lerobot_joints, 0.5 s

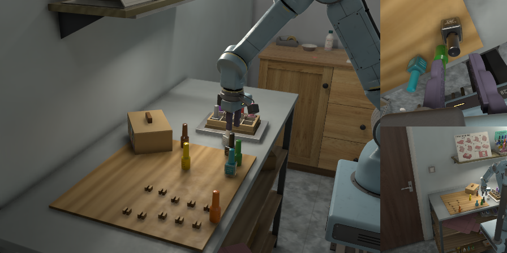R joints -3 26 -4 116 -9 44 7, 502 4 119, 0 0 -100, -34 -94 0, 28. Torso joints 536. Base. Camera 186 1133 634, 34 -85 -41, -93 -37 2
{"j1.pos": -3.2, "j2.pos": 26.2, "j3.pos": -3.5, "j4.pos": 116.2, "j5.pos": -8.5, "j6.pos": 43.5, "j7.pos": 6.7, "grip.pos": 39, "t1.pos": 536.0, "forward.pos": 0.0, "left.pos": 0.0, "turn_left.pos": 0.0}

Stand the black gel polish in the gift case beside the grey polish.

{"j1.pos": -2.6, "j2.pos": 30.1, "j3.pos": -3.1, "j4.pos": 118.1, "j5.pos": -6.1, "j6.pos": 36.7, "j7.pos": 7.8, "grip.pos": 39, "t1.pos": 536.0, "forward.pos": 0.0, "left.pos": 0.1, "turn_left.pos": 0.0}
